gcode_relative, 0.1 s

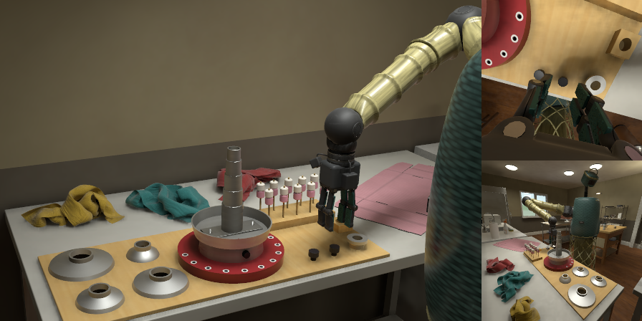R 480 -240 107, -1 0 -100, -49 -87 0, 45. Base. Camera -53 1019 715, 51 -79 -33, -84 -55 3

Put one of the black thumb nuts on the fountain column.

G91 G1 X-0.5 Y-0.6 Z-5.7
